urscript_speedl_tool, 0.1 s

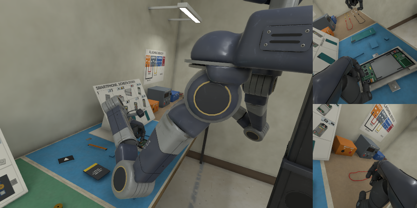R 215 314 1031, -15 94 30, -29 -33 90, 22, tips 17 21 106, 17 72 108, 6 44 75, -10 40 66, -21 39 60. L -45 402 700, 22 97 -10, -42 0 -91, 8, tips 17 -30 107, 18 -64 108, 7 -43 73, -10 -40 65, -21 -38 58. Base. Camera 434, 2 28 96, 100 -8 0

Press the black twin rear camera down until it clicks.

speedl(in_tool([0.000, 0.000, 0.000, 0.00, 0.00, 0.00]), a=5) # right
rq_move(197) # right
set_thumb([0.000, 0.000, 0.000]) # right
set_index([0.000, 0.000, 0.000]) # right
set_middle([0.000, 0.000, 0.000]) # right
set_ring([0.000, 0.000, 0.000]) # right
set_little([0.000, 0.000, 0.000]) # right
speedl(in_tool([0.004, 0.000, -0.004, 0.00, 0.00, 0.00]), a=5) # left
rq_move(234) # left
set_thumb([0.000, 0.000, 0.000]) # left
set_index([0.000, 0.000, 0.000]) # left
set_middle([0.000, 0.000, 0.000]) # left
set_ring([0.000, 0.000, 0.000]) # left
set_little([0.000, 0.000, 0.000]) # left
set_base([0.000, 0.000, 0.00])
